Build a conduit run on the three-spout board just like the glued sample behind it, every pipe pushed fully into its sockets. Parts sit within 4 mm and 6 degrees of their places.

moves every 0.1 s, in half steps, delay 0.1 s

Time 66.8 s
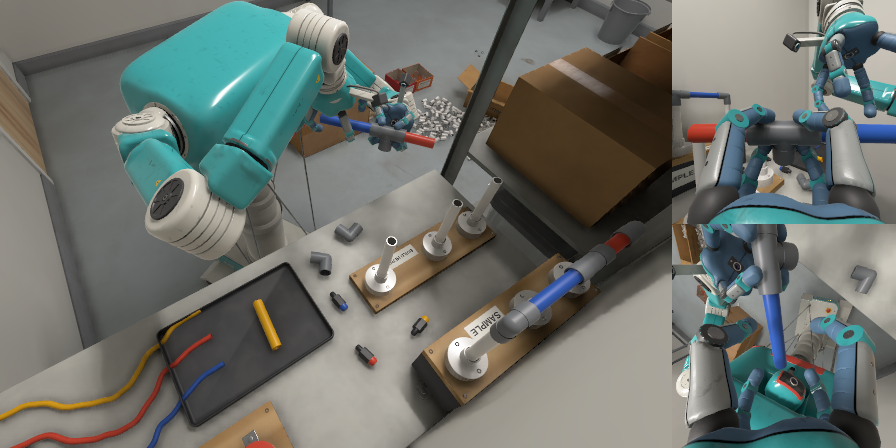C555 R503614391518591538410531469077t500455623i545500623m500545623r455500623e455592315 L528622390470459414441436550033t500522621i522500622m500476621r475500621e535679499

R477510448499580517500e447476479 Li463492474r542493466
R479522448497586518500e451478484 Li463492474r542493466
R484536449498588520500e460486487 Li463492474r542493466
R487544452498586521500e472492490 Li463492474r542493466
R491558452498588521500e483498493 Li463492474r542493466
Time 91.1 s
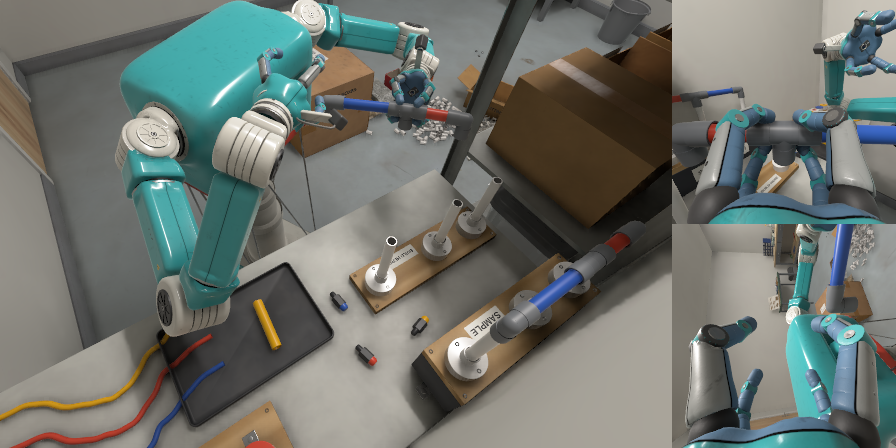C555 R485585379520517597430571503080t500454623i546500623m500547623r454500623e444637304 L535608389475483405431435530033t500522621i522500622m500476621r475500621e555638508

L506504467498484501500i462492472r541491469
R499498498 L522504464501476502500i462492472r541491469
R507504489498506507500 L535508451506466505500i462492472r541491469
R516508476495512516500 L543510438508456506500i462492472r541491469
R526516456490522528500 L556510424513444507500i462492472r541491469
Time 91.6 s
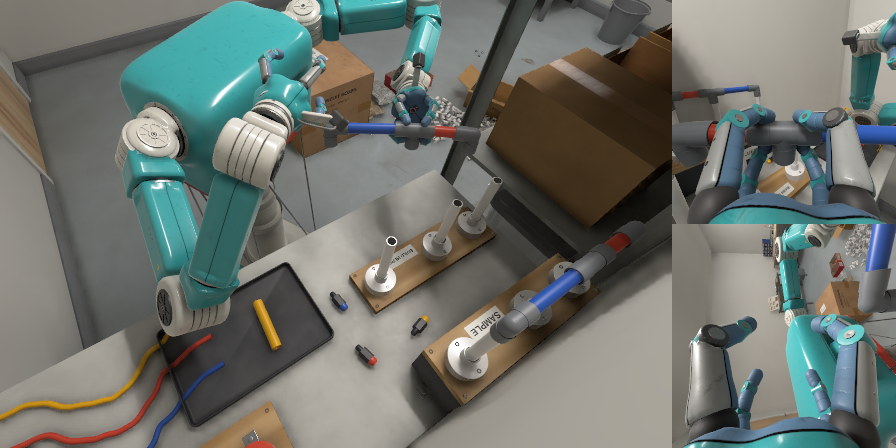C555 R486585378521517596429570503080t500454623i546500623m500547623r454500623e444637304 L538610379489481402428434521033t500522621i522500622m500476621r475500621e557609500

R538522440487532540500 L564512417518438509500i462492472r541491469
R549530422486542548500e448450475 L563512421518440509500t500477486i462492471r541491468
R558536410484552555500e447440477 L554512433515446508500i462492471r541491468
R561538407486558557500e457442484 L539512452511460507500i462491472r541491469
R561536407489562552500e470448491 L523514472506476506500i462491472r541491469
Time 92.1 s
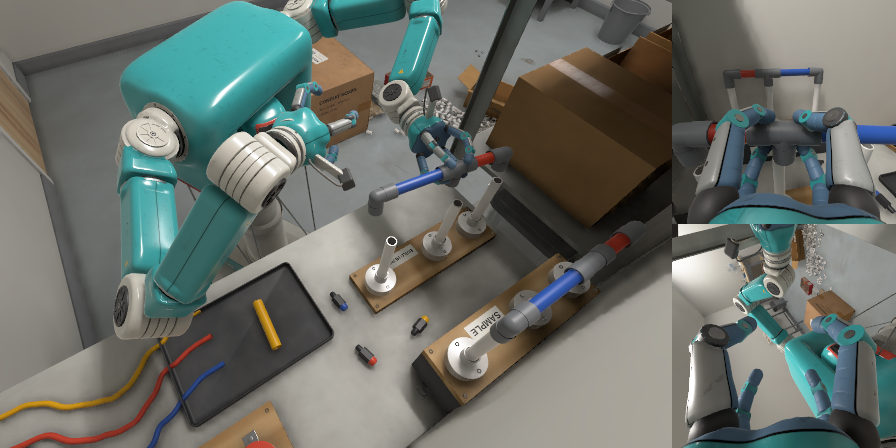C555 R497592362537536585412543520080t500454623i546500623m500547623r454500623e433627298 L555614359540494408433430475033t500522621i522500622m500476621r475500621e550592472

R563538407492566547500e484452497 L510514486i462491472r541491469
R560536410495566544500e494454500 L501508496i462491472r541491469
R551530421496560535500 L496504501500500500500i462491472r541491469
R541526437496552527500 L496504501i462491472r541491469
R530518455497538518500 Li462491472r541491469
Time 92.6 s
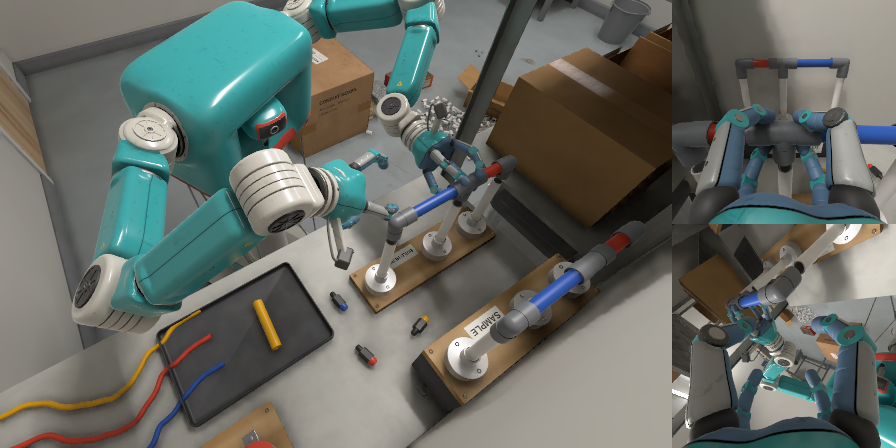C555 R515604334556565551430505571080t500454623i546500623m500547623r454500623e429615297 L561618354554499416440429462033t500522621i522500622m500476621r475500621e547592465

R519510473499524509500 L498498501i462491472r541491469
R509502489499512504500 Li462491472r541491469
Li462491472r541491469
Li462491472r541491469
Li462491472r541491469
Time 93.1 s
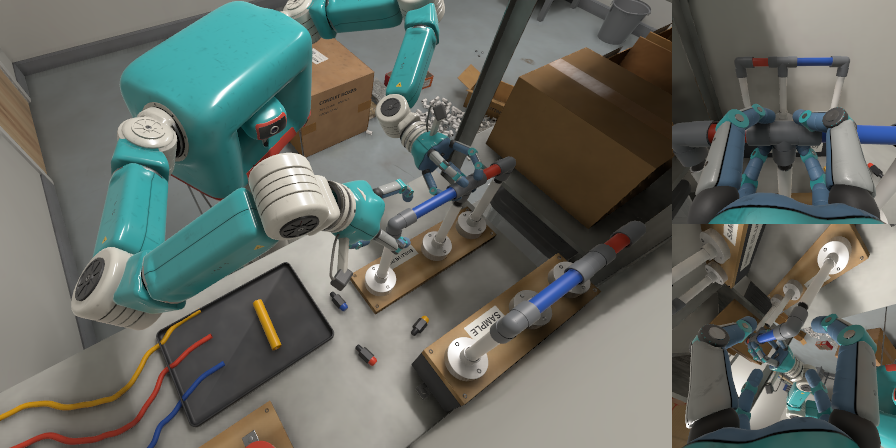C555 R520608327559571539446499584080t500454623i546500623m500547623r454500623e430612298 L560619354553500416440430462033t500522621i522500622m500476621r475500621e547592464

Li462491472r541491469
Li462491472r541491469
Li462491472r541491469
Li462491472r541491469
Rt500505500i495500500m500495500r505500500 Li462491472r541491469
R498498501t500512500i488500500m500488500r512500500 L497500499498498501500i462491472r541491469
Rt500512500i488500500m500488500r512500500 L495504497498496501500i462491472r541491469
Rt500512500i488500500m500488500r512500500 L495506497i462491472r541491469
R499498503t500513500i488500500m500488500r512500500 L496506499i462491472r541491469
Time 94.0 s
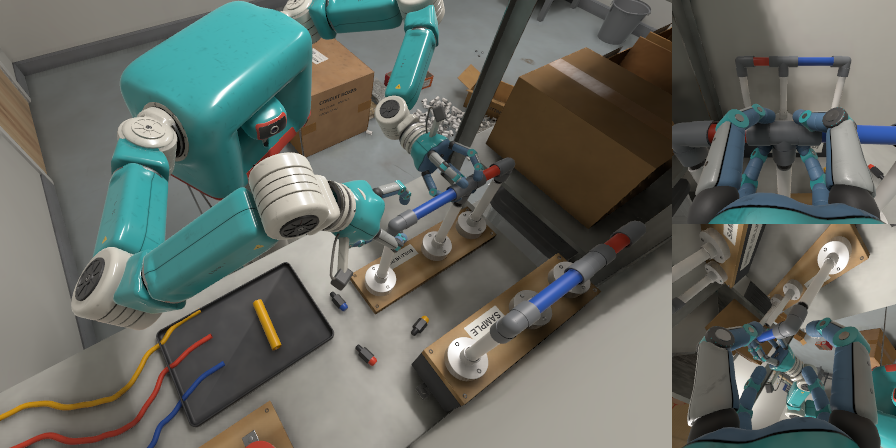C555 R520608327559571539446500584062t500463624i538500623m500538623r462500623e430612298 L560620353555499416441429462033t500522621i522500622m500476621r475500621e547593463

Rt500513500i488500500m500488500r512500500 L498506501i462491472r541491469
Rt500513500i488500500m500488500r512500500 L498504501i462491472r541491469
Rt500513500i488500500m500488500r513500500 L501502502i462491472r541491469
Rt500512500i488500500m500487500r513500500 L501502504i462491472r541491469
Rt500507500i488500500m500488500r512500500 L501502504i462491472r541491469
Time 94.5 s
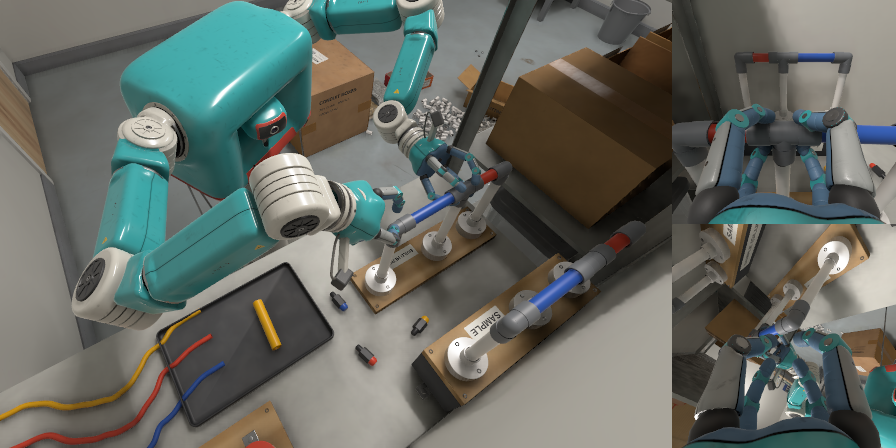C555 R520608327559571539446500584026t500483624i521500623m500522624r479500624e430612298 L560622353555499416441429462033t500522621i522500622m500476621r475500621e548595463

Rt500504499i494500499m500494499r507500499 L499504503i462491472r541491469
Rt500503499 L498504501i462491472r541491469
Rt500501499i497500499m500497499r502500499 L496506501499500503500i462491472r541491469
Ri498500500m500498500r501500500 L498506501i462491472r541491469
L498504501i462491472r541491469
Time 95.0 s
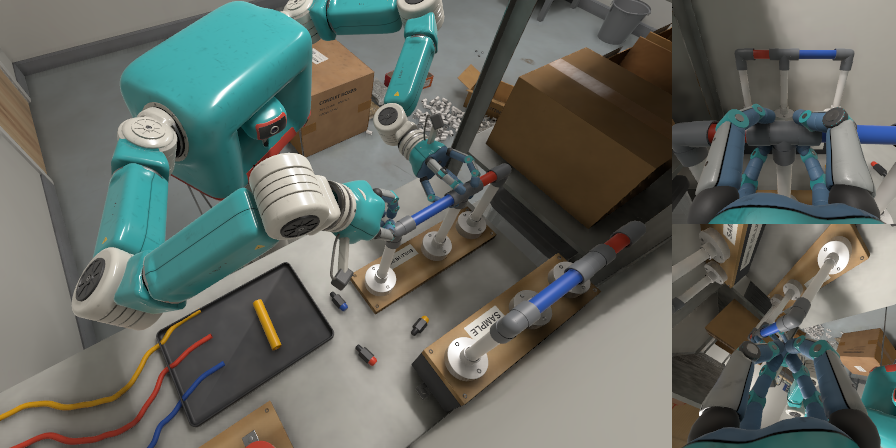C555 R520608327559571539446500584007t500491623i511500623m500512623r489500623e430612298 L561624353555499416441429462033t500522621i522500622m500476621r475500621e548596463

L498500501i462491472r541491469
Li462491472r541491469
Li462491472r541491469
Li462491472r541491469
Li462491472r541491469
Li462491472r541491469
R499498503 L499498503i462491472r541491469
R504504505 L499502503499500503500i462491472r541491469
